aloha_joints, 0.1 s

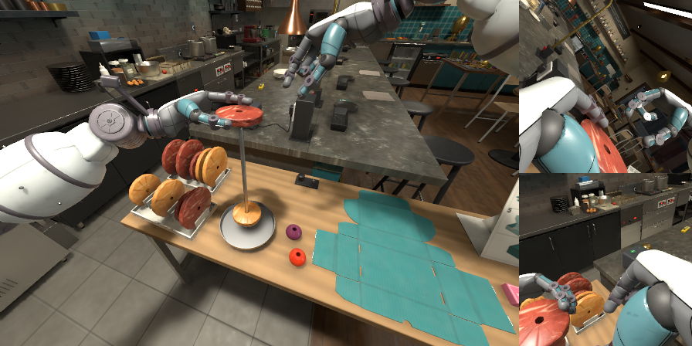R joints 129 51 -78 110 105 -58 48, 666 -29 503, -24 52 -82, 90 43 0, 31, tips 21 22 153, 22 93 155, 9 54 93. L joints 65 62 -30 123 124 -29 45, 614 104 453, -25 -97 -1, -97 25 -1, 93, tips 22 -4 153, 30 -112 156, 6 -122 155. Torso joints 432. Base. Head 6 41. Camera 222 8 624, 75 8 -66, 10 -99 0
[1.130, 1.083, -0.527, 2.148, 2.160, -0.504, 0.794, 0.78, 0.022, -0.004, 0.153, 0.030, -0.112, 0.156, 0.006, -0.122, 0.155, 2.249, 0.893, -1.355, 1.920, 1.831, -1.011, 0.845, 0.26, 0.021, 0.022, 0.153, 0.022, 0.093, 0.155, 0.009, 0.054, 0.093, 0.432, 0.000, 0.000, 0.000, 0.101, 0.720]

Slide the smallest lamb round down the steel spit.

[1.122, 1.069, -0.539, 2.158, 2.144, -0.489, 0.798, 0.65, 0.022, -0.016, 0.154, 0.030, -0.112, 0.156, 0.007, -0.110, 0.155, 2.250, 0.892, -1.355, 1.921, 1.830, -1.011, 0.846, 0.26, 0.022, 0.023, 0.153, 0.022, 0.094, 0.155, 0.009, 0.054, 0.093, 0.432, 0.000, 0.000, 0.000, 0.103, 0.720]
